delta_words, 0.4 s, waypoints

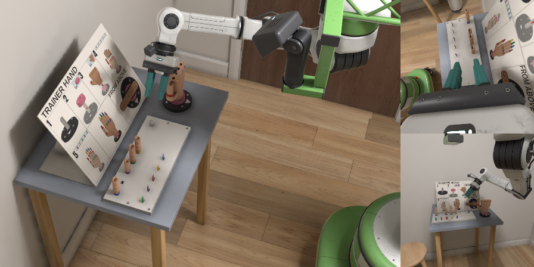R -100 1448 1388, -20 78 -60, -95 0 32, 30. Base. Camera 1641, 2 76 65, 100 -3 0

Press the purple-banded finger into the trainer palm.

R left 63 down 52 near 129 tipaway 0 B500500500
